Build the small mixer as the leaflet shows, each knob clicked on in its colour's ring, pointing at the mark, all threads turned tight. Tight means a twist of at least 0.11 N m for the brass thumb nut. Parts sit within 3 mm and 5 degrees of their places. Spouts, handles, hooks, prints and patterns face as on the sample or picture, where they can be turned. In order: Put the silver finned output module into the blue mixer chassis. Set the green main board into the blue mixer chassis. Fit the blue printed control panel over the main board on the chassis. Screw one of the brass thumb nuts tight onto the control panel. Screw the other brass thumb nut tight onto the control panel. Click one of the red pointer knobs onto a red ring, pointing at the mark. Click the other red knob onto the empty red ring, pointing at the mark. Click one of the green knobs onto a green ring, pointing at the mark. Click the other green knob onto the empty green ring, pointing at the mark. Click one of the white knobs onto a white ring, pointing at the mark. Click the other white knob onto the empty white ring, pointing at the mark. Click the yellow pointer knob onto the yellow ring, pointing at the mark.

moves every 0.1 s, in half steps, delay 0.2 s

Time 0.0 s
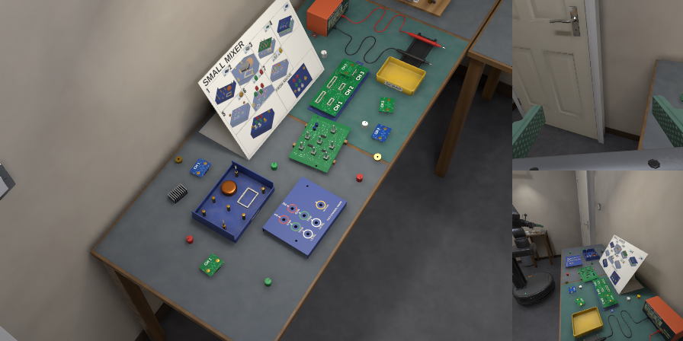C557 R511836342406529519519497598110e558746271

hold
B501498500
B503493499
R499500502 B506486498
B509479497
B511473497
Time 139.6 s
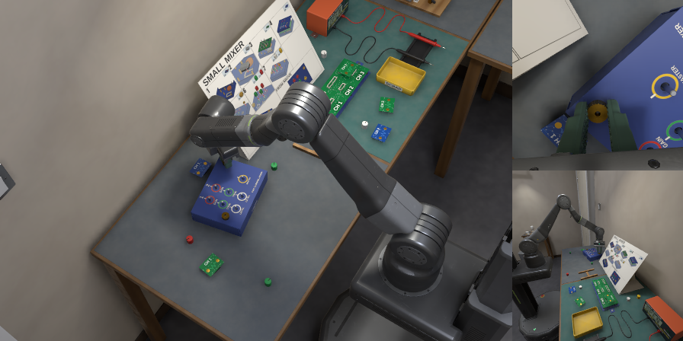C557 R459897514500600500538500408019e512779467

R501498502502618499500
R501498502503618500500
R501498502503618500500
R501498502500618500500
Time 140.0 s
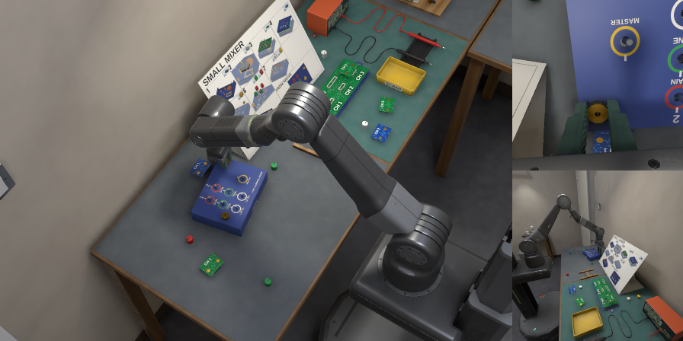C557 R459897514500600500453500412020e512779467

R501498502500618500500
R503498500500618500500
R503498500500620500500
R503498500500620500500
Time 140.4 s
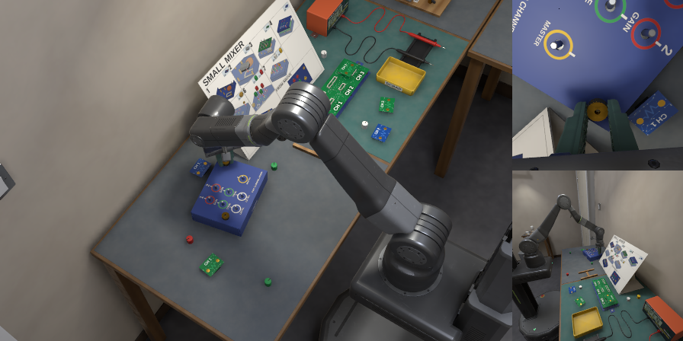C557 R458897514500600500402500481020e512779467

R502498499502618499500
R500498497502616499500
R500498497501618502500
R500498500501620502500
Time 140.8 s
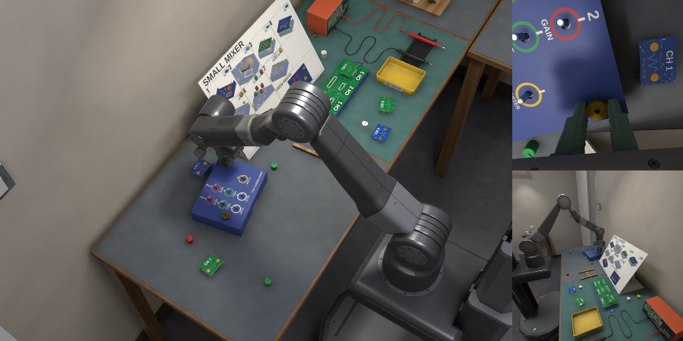C557 R459897514500600500423500564021e512779467

R501498502500618500500
R501500502500610500500
R501500502501570502500
R501498502503526500500
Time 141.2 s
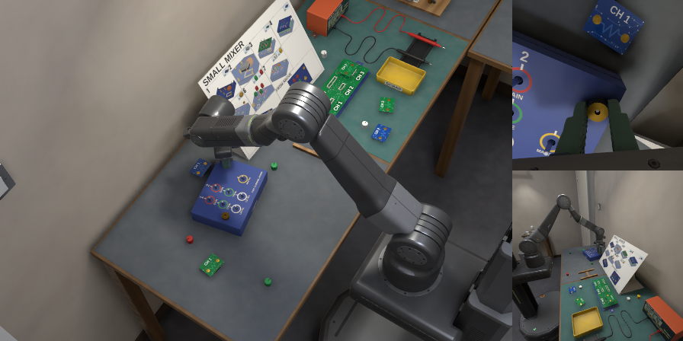C557 R459897514500600499500501600021e512779467

R501498502502504499504
hold
hold
hold
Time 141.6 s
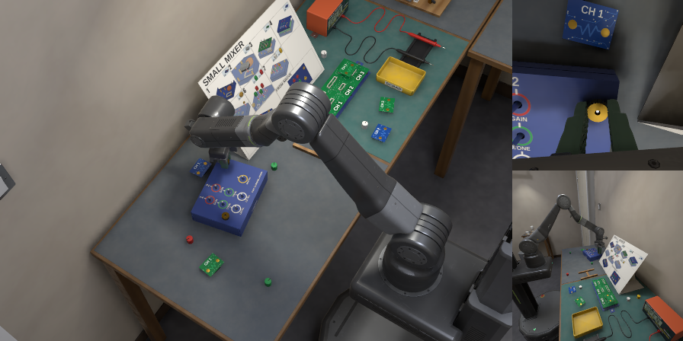C557 R459897514500600500522500598019e512779467

hold
hold
R502498499500500500500
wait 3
R503498500500498500510
R503498500500500500509
hold
hold
R500500500501480502500
R498500501501434502500
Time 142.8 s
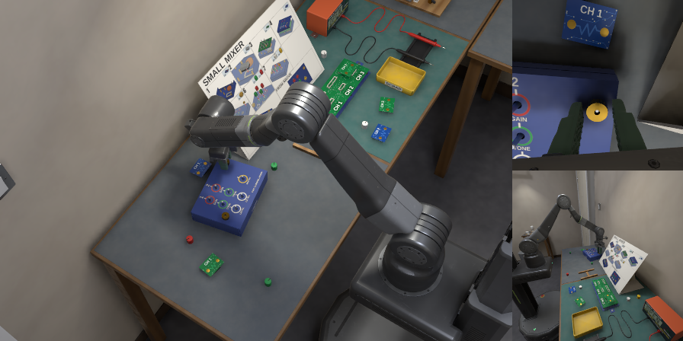C557 R459897514500600500522500597029e512779467

R498498501500396500500
R500498500500384500500
R502498499500384500500
R502498499500382500500
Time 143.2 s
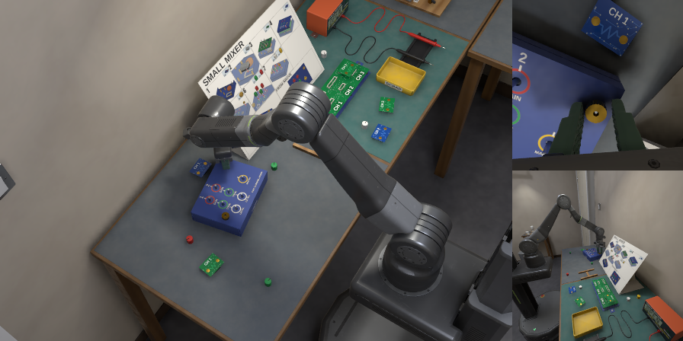C557 R458897515500600501478499598028e511779467

R502498499499382498500
R502500499499384498500
R502500499498384501500
R502498499498382501500
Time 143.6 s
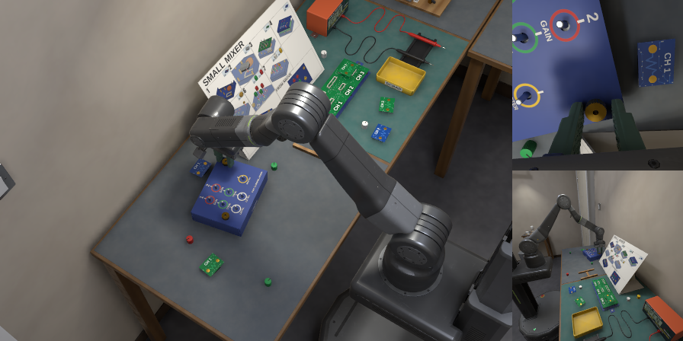C557 R458897515500600500411500545028e511779467

R503498500500382500500
R500498500500382500500
R502498499500382500500
R502498499500384500500
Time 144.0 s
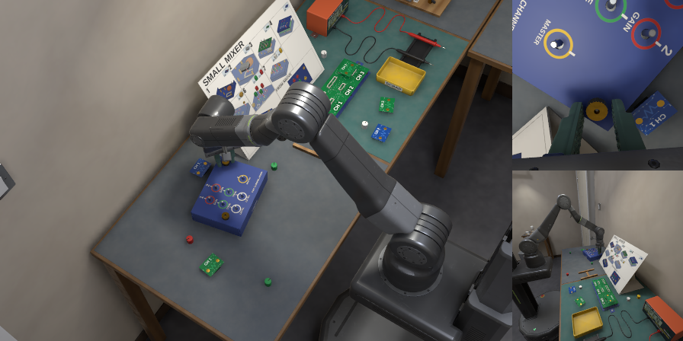C557 R458897515500600500409500459028e512779467

R502498499500384500500
R502500499500382500500
R502500499500382500500
R502498499500384500500
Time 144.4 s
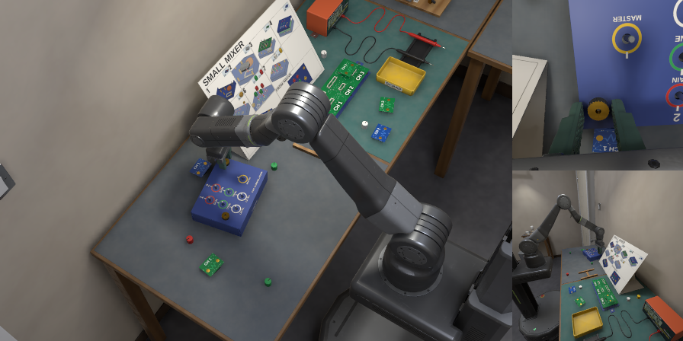C557 R458897515500600500475500403028e511779467

R502498499500384500500
R503498500500382500500
R503498500500382500500
R502498499500384500500
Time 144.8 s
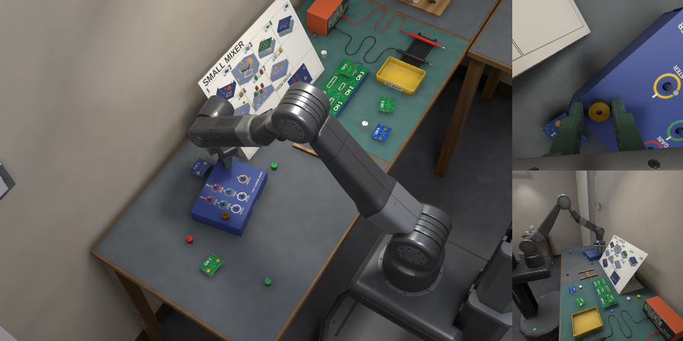C557 R458897514500600500559500419028e511779467

R500498500500402500484
R500498500500446500500
hold
hold
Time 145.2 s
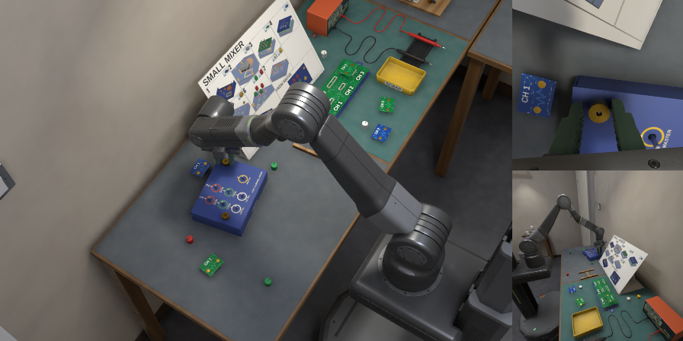C557 R458897515500600500599500490028e511779467

hold
hold
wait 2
R500498500500550503504
R500498500501598502500
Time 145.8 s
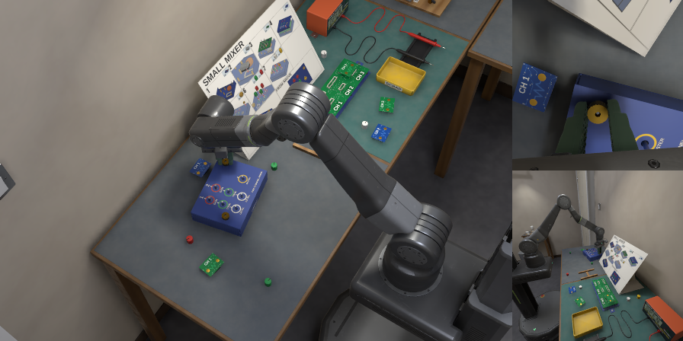C557 R458897515500600500600500497020e511779467

R499498498500616500500
R498500497500620500500
R497500500501622502500
R498498501501620502500
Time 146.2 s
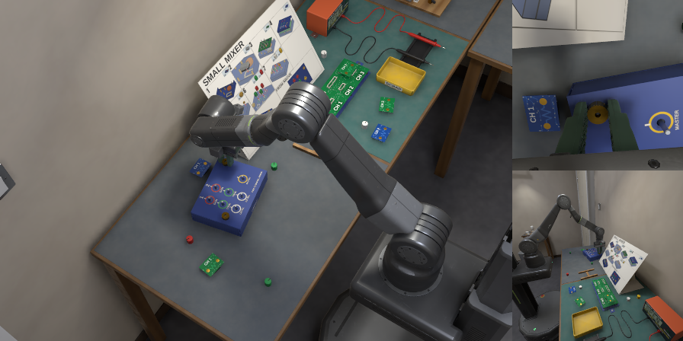C557 R459897515500600500583500444021e511779467

R498498501501620502500
R500498503501620502500
R501498502500620500500
R501498502500620500500
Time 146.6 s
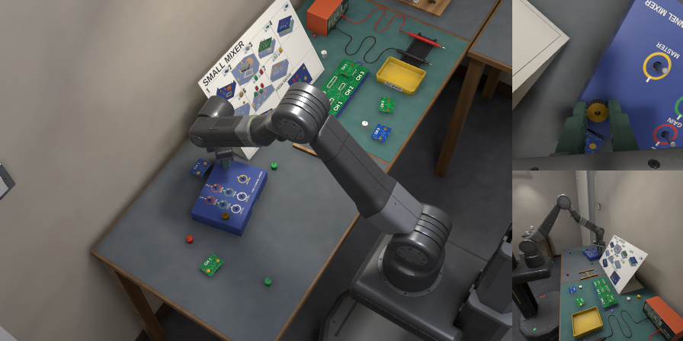C557 R458897514500600500508500400021e511779467

R503498500500620500500
R503498500500620500500
R503498500500618500500
R502498499502618499500
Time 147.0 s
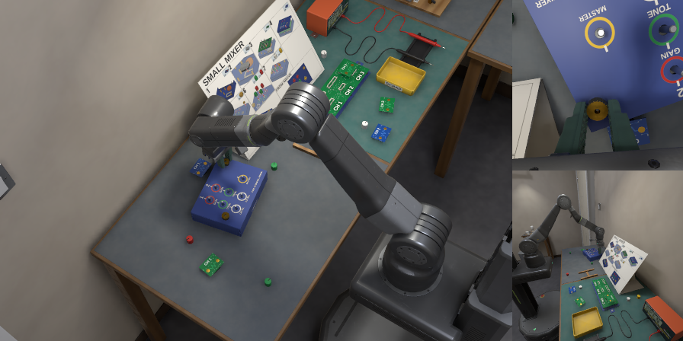C557 R458897515500600500427500432021e511779467

R502498499502618499500
R502498499501618502500
R500498500501618502500
R499498498500618500500
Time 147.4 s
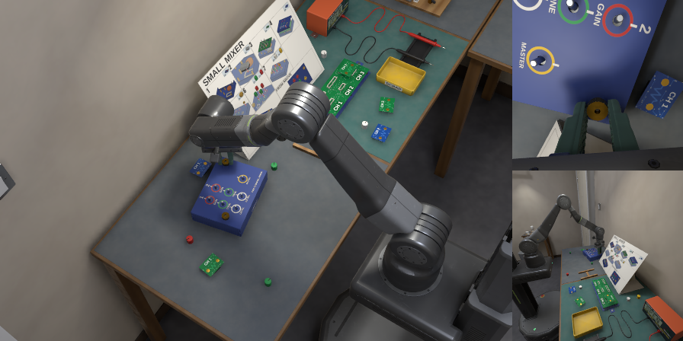C557 R458897515501600500401500514021e511779467

R499498498500620500500
R497500500501618502500
R498500501501618502500
R500498503501610502500
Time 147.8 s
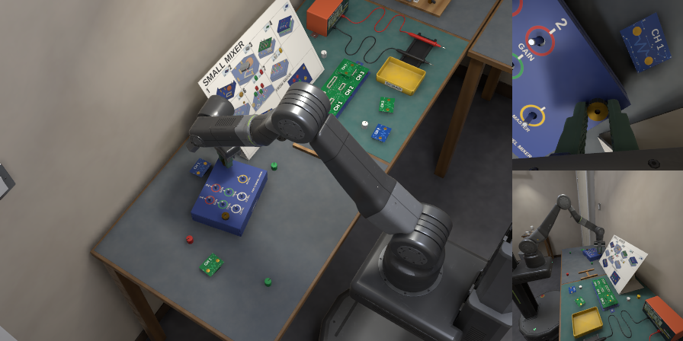C557 R459897514501600500449501586020e511779467

R501498502503570500500
hold
R501498502500504500500
hold
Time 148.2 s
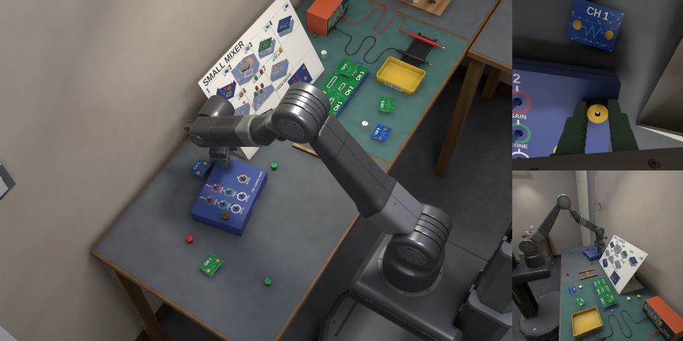C557 R458897514500600500519500598020e511779467

hold
R502498499500500500500
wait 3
R503498500500500500510
R503498500500500500509
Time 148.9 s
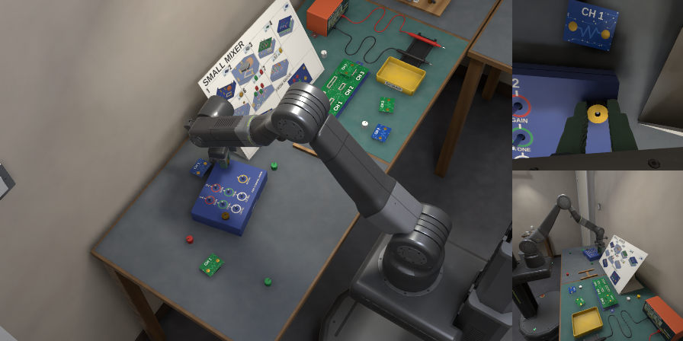C557 R458897514500600500522500598019e511779467

hold
hold
R502498499500496500500
R502500499500460500500
R501500502501416502500
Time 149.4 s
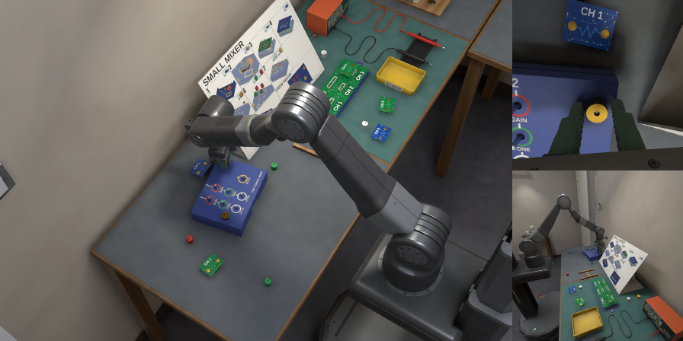C557 R458897514500600500522500598028e511779467

R503498500500394500500
R503498500500390500500
R502498499500388500500
R502498499500388500500
